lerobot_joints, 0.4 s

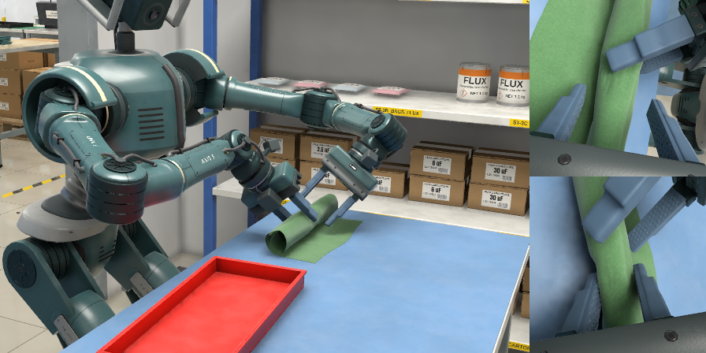R joints 76 39 -86 126 45 -60 -4, 442 -8 38, 51 49 -70, 82 -2 58, 33. L joints 81 25 -82 71 126 -91 -35, 452 37 50, -52 -49 -71, -82 2 58, 64. Torso joints 262. Base. Camera 944 -1285 490, -40 88 -26, 91 42 2
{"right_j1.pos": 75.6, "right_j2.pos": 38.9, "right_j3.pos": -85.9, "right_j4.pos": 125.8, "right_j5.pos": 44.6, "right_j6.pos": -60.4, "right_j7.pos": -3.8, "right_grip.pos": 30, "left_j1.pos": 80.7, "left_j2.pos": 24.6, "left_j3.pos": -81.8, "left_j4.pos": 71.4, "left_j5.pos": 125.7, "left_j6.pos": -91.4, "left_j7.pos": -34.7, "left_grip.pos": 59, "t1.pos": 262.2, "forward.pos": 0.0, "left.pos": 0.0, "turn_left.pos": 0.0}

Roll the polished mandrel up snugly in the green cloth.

{"right_j1.pos": 77.6, "right_j2.pos": 37.8, "right_j3.pos": -83.9, "right_j4.pos": 117.2, "right_j5.pos": 69.3, "right_j6.pos": -59.8, "right_j7.pos": -11.8, "right_grip.pos": 21, "left_j1.pos": 83.1, "left_j2.pos": 35.0, "left_j3.pos": -82.9, "left_j4.pos": 90.4, "left_j5.pos": 115.4, "left_j6.pos": -78.9, "left_j7.pos": -34.6, "left_grip.pos": 59, "t1.pos": 262.0, "forward.pos": 0.0, "left.pos": 0.2, "turn_left.pos": 0.0}
